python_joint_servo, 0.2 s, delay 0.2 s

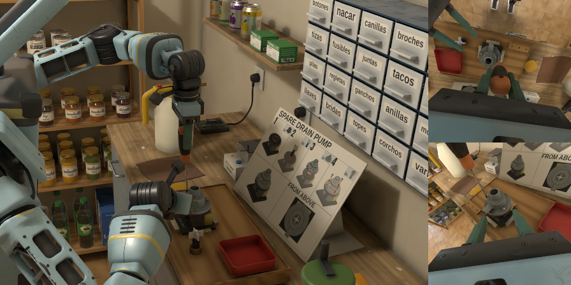R joints 40 43 -46 129 -138 54 16, 426 -76 156, 55 65 -53, 76 -65 0, 55. L joints 114 15 -97 83 -74 90 66, 464 36 272, 0 1 -100, 3 100 1, 33. Torso joints 518. Base. Camera 79 -1225 877, 32 85 -42, 94 -33 3
right.servo_j([0.690, 0.745, -0.806, 2.250, -2.411, 0.950, 0.284])
right.gripper.move(0.055)
left.servo_j([1.990, 0.256, -1.685, 1.446, -1.283, 1.576, 1.145])
left.gripper.move(0.033)
torso.move(0.518)
base.move(0.000, 0.000, 0.000)

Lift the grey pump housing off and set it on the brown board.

left.servo_j([1.931, 0.276, -1.606, 1.449, -1.350, 1.626, 0.221])
left.gripper.move(0.000)
